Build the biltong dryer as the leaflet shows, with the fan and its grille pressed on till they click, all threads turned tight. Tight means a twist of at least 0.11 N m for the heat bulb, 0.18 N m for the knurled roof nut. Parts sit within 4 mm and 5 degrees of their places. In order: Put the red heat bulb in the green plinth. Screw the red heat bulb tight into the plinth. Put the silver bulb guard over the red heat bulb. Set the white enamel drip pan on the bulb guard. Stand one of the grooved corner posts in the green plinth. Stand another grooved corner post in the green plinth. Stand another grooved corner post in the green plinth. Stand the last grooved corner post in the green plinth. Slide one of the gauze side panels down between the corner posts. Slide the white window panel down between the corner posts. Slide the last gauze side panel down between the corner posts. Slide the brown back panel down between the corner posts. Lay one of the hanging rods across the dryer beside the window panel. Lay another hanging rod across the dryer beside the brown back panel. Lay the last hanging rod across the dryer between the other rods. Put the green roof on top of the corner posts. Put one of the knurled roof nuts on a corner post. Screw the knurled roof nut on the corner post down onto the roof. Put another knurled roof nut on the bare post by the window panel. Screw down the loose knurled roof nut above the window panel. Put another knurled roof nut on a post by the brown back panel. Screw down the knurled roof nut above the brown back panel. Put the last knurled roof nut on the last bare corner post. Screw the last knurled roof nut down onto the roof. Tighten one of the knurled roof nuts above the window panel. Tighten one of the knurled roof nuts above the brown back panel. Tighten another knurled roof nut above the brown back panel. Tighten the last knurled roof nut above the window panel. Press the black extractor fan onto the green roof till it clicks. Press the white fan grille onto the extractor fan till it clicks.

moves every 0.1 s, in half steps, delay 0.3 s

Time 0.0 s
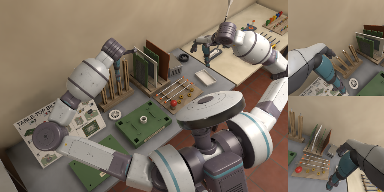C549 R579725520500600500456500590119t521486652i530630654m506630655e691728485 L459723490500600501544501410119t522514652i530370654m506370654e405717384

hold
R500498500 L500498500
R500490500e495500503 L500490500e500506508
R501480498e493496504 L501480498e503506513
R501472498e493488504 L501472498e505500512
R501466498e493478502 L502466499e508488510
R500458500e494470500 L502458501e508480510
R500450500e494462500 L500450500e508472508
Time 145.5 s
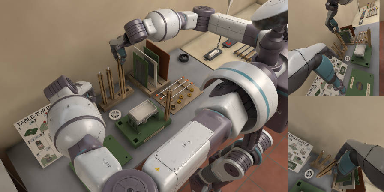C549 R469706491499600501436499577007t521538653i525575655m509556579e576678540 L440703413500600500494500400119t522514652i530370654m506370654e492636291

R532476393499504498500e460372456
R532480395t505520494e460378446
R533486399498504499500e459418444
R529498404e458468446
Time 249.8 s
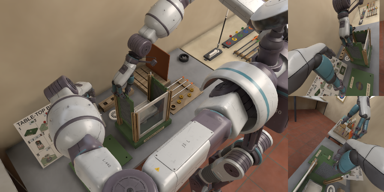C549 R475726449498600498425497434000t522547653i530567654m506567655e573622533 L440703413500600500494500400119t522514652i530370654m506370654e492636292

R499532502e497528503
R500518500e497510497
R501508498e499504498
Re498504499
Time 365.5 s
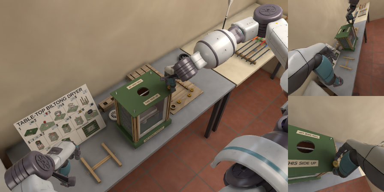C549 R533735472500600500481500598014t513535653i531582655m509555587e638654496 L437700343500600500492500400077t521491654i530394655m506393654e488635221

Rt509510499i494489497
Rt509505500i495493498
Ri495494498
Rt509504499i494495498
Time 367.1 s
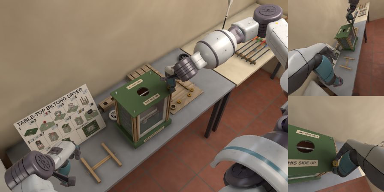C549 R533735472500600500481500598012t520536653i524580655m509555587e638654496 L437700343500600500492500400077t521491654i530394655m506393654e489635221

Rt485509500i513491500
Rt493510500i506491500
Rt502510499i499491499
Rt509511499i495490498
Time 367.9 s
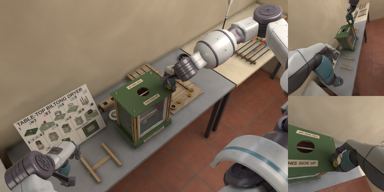C549 R533735472500600500481500598000t505546653i539571655m509555587e638654496 L437700343500600500492500400077t521491654i530394655m506393654e488635221

Rt511505498i494495497
Rt512505498i493495497
Rt512506498i493494497
Rt512508497i494493497
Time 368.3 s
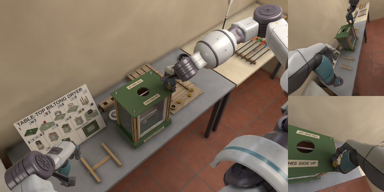C549 R533735472500600500481500598000t508543653i536573655m509555587e638654496 L437700343500600500492500400077t521491654i530394655m506393654e488635221

Rt510509497i495492497
Rt505500500i496501500
Rt502498500i498504500
Rt502496500i500506500
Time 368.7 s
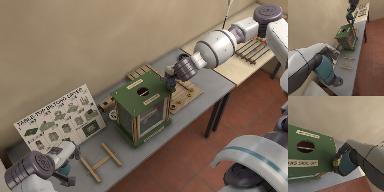C549 R533735472500600500481500598007t515538653i528576655m509555587e638654496 L437700343500600500492500400077t521491654i530394655m506393654e488635221

Rt499497500i503504500
Rt492500500i508500500
Rt485505500i513495500
Rt484509500i514491500
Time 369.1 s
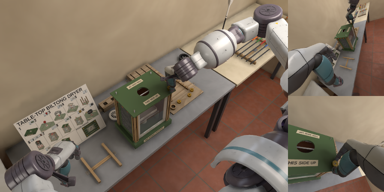C549 R533735472500600500481500598013t520535653i523581655m509555587e638654496 L437700343500600500492500400077t521491654i530394655m506393654e489635221

Rt490510500i509491500
Rt499510499i502491499
Rt507510499i496490498
Rt509510499i494490498
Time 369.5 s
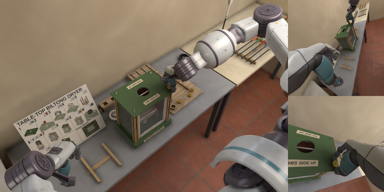C549 R533735472500600500481500598009t506538654i537578655m509555587e638654496 L437700343500600500492500400077t521491654i530394655m506393654e488635221

Rt509504500i495494498
Rt509504500
Rt510504499i495495497
Rt511504498i494495497
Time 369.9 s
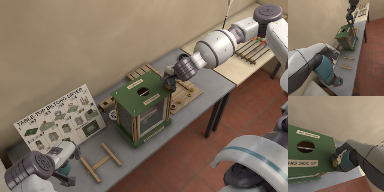C549 R533735472500600500481500598000t505547653i539570655m509555587e638654496 L437700343500600500492500400077t521491654i530394655m506393654e488635221

Rt512505498i493495497
Rt512506498i493494497
Rt512507498i494494498
Rt511509497i495493497
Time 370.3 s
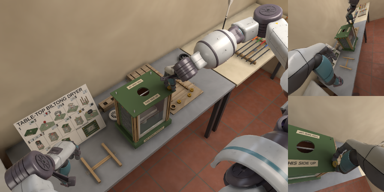C549 R533735472500600500481500598001t508543653i535573655m509555587e638654496 L437700343500600500492500400077t521491654i530394655m506393654e488635221

Rt510510497
Rt504499500i497502500
Rt502496500i499505500
Rt500495500i500505500
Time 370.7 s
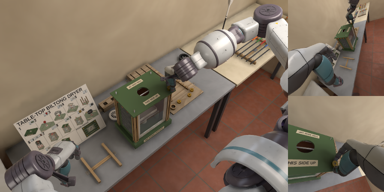C549 R533735472500600500481500598008t517538653i526577655m509555587e638654496 L437700343500600500492500400077t521491654i530394655m506393654e488635221

Rt495498500i505503500
Rt488503499i512498500
Rt484508500i515493500
Rt487509500i513491500
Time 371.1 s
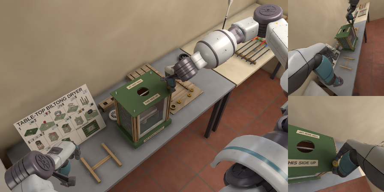C549 R533735472500600500481500598014t520534653i524581654m509555587e638654496 L437700343500600500492500400077t521491654i530394655m506393654e489635221

Rt495509500i504491500
Rt504510499i497490498
Rt509511499i494489497
Rt509506500i495493498
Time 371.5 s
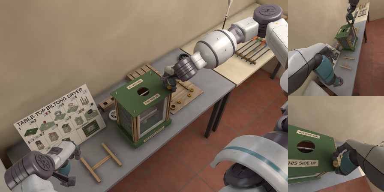C549 R533735472500600500481500598006t504539653i540576655m509555587e638654496 L437700343500600500492500400077t521491654i530394655m506393654e488635221

Rt509504500
Rt509504500i495495498
Rt510504499i494495498
Rt511504498i493495497
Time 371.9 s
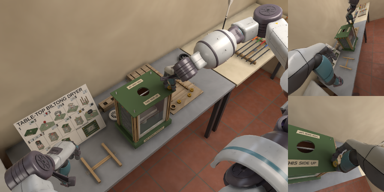C549 R533735472500600500481500598000t505546653i538570654m509555587e638654496 L437700343500600500492500400077t521491654i530394655m506393654e488635221

Rt512505498i493495497
Rt512507498i493494497
Rt512508497i495493497
Rt510509497i496492497
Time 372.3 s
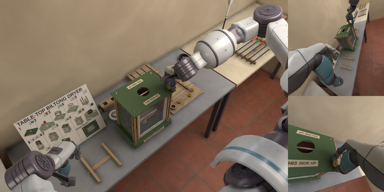C549 R533735472500600500481500598003t509542653i533574655m509555587e638654496 L437700343500600500492500400077t521491654i530394655m506393654e488635221

Rt504499499i497501500
Rt502497500i499504500
Rt501496500i500506500
Rt497498500i503504500
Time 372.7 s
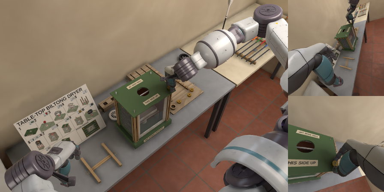C549 R533735472500600500481500598008t518538653i525577654m509555587e638654496 L437700343500600500492500400077t521491654i530394655m506393654e488635221

Rt491501500i509500500
Rt485506500i514494500
Rt485509500i514491500
Rt492509500i508491500
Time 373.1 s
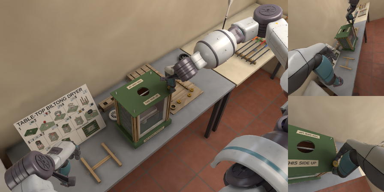C549 R533735472500600500481500598015t519534653i525582654m509555587e638654496 L437700343500600500492500400077t521491654i530394655m506393654e488635221

Rt500510499i500491499
Rt507510499i495490498
Rt509510499i494490497
Rt509504500i496494498
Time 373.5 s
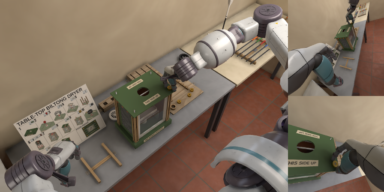C549 R533735472500600500481500598003t502541653i541574655m509555587e638654496 L437700343500600500492500400077t521491654i530394655m506393654e488635221

Rt509504500i495495498
Rt510503500i495495498
Rt511504499i494495498
Rt512505498i494495497
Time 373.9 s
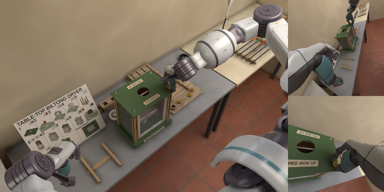C549 R533735472500600500481500598000t505546653i538570655m509555587e638654496 L437700343500600500492500400077t521491654i530394655m506393654e488635221

Rt513506498i493495497
Rt512507497i493494497
Rt511509497i494492497
Rt509510497
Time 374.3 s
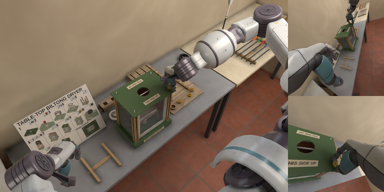C549 R533735472500600500481500598004t510541653i533575655m509555587e638654496 L437700343500600500492500400077t521491654i530394655m506393654e488635221

Rt503498500i498503500
Rt502496500i500506500
Rt499496500i501505500
Rt493499500i507502500
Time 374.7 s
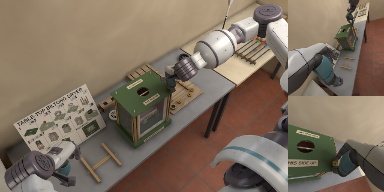C549 R533735472500600501481500598009t519537653i524577654m509555587e638654496 L437700343500600500492500400077t521491654i530394655m506393654e488635221

Rt487504500i513497500
Rt484508500i515492500
Rt489510500i511491500
Rt497509499i503491499
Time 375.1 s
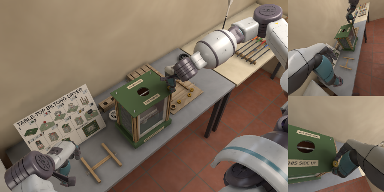C549 R533735472500600500481500598015t518534653i526582655m509555587e638654496 L437700343500600500492500400077t521491654i530394655m506393654e488635221

Rt505510499i496490498
Rt509510499i494490498
Rt509505500i495493499
Ri496494498
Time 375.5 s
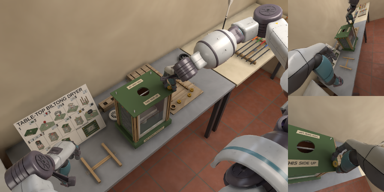C549 R533735472500600500481500598001t503543653i541573655m509555587e638654496 L437700343500600500492500400077t521491654i530394655m506393654e488635221

Rt509504499i495495497
R500502500t510504499i494495497
Rt512504498i494496497
Rt513505498i494495497
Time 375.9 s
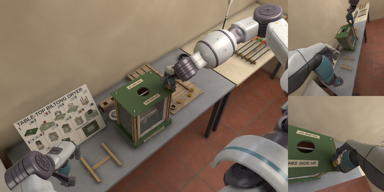C549 R533735472500600500481500598000t506545653i537571655m509555587e638654496 L437700343500600500492500400077t521491654i530394655m506393654e488635221

Rt513507498i494494498
Rt511508498i494493498
Rt510509498
Rt504499500i496502500
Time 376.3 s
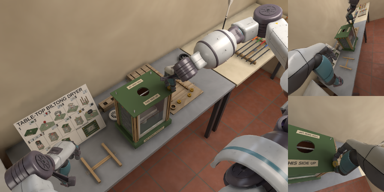C549 R533735472500600500481500598005t512540653i531575654m509555587e638654496 L437700343500600500492500400077t521491654i530394655m506393654e488635221

Rt502496500i499505500
Rt501496499i500505500
Rt496498499i504503500
Rt489502500i510499500
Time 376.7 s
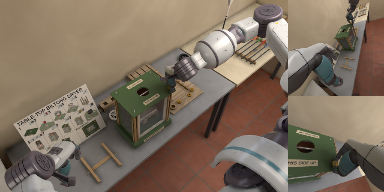C549 R533735472500600501481500598009t519537654i524578655m509555587e638654496 L437700343500600500492500400077t521491654i530394655m506393654e488635221

Rt484507500i514494500
Rt486509500i514491500
Rt494509499i507491499
Rt502510500i499491499
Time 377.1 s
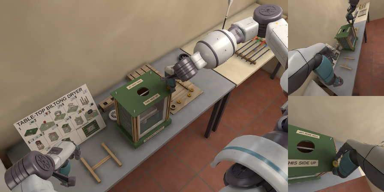C549 R533735472500600500481500598014t515534653i528582655m509555587e638654496 L437700343500600500492500400077t521491654i530394655m506393654e488635221

Rt508510500i494490498
Rt509506500
Rt509505500i496494498
Rt509504499i495495497
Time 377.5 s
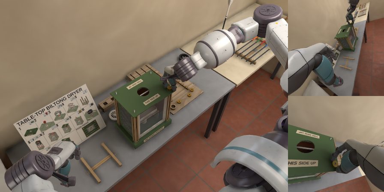C549 R533735472500600500481500598000t504544653i540571654m509555587e638654496 L437700343500600500492500400077t521491654i530394655m506393654e488635221

Rt510504499i494495497
Rt512504498i494495497
Rt512505498i494495497
Rt512507498i493494498
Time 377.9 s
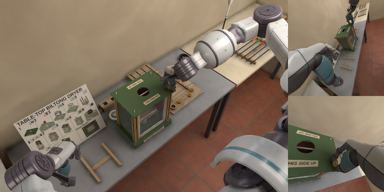C549 R533735472500600500481500598000t506544653i537571655m509555587e638654496 L437700343500600500492500400077t521491654i530394655m506393654e488635221

Rt512508498i494494498
Rt511509498i495493498
Rt505500500i496502500
Rt503498500i498504500
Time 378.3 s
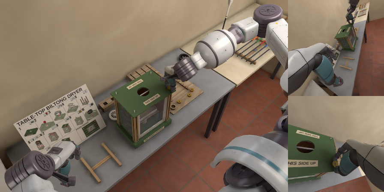C549 R533735472500600500481500598006t512539653i530575655m509555587e638654496 L437700343500600500492500400077t521491654i530394655m506393654e488635221

Rt502496499i500505500
Rt499497499i502504499
Rt492499500i508501500
Rt486505500i513496500
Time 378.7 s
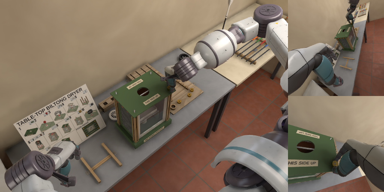C549 R533735472500600501481500598011t519536654i523579655m509555587e638654496 L437700343500600500492500400077t521491654i530394655m506393654e488635221

Rt485509500i515492500
Rt490510500i509491500
Rt499510499i502491499
Rt506510499i496490498
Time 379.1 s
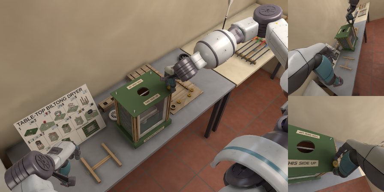C549 R533735472500600500481500598014t512535653i532581655m509555587e638654496 L437700343500600500492500400077t521491654i530394655m506393654e488635221

Rt509510499i494490498
Rt509505500i495494498
Rt509504500i495494498
Rt510504499i495495497
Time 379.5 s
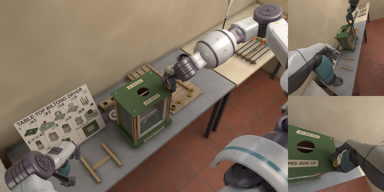C549 R533735472500600500481500598000t505546653i540571654m509555587e638654496 L437700343500600500492500400077t521491654i530394655m506393654e488635221

Rt511504499i494495497
Rt512505498i494495497
Rt512506498i493494497
Rt512507498i493493498
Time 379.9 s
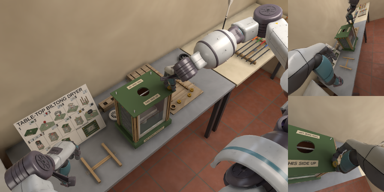C549 R533735472500600500481500598000t507544653i536572655m509555587e638654496 L437700343500600500492500400077t521491654i530394655m506393654e488635221

Rt511508498
Rt510510497i497492497
Rt504499499i498502499
Rt502496500i499505500
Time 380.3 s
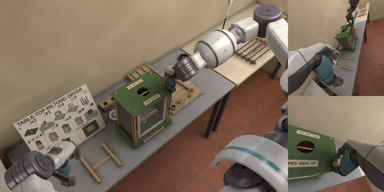C549 R533735472500600500481500598007t514538653i528576655m509555587e638654496 L437700343500600500492500400077t521491654i530394655m506393654e488635221

Rt500496500i500505500
Rt495498500i506503500
Rt488503500i512498500
Rt484508500i515493500
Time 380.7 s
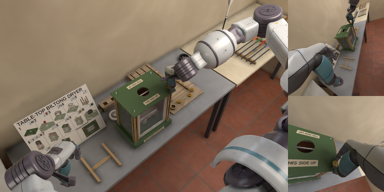C549 R533735472500600500481500598012t520536653i524579654m509555587e638654496 L437700343500600500492500400077t521491654i530394655m506393654e488635221

Rt486509500i512491500
Rt495509499i505491499
Rt504510499i498491499
Rt509511499i494490498
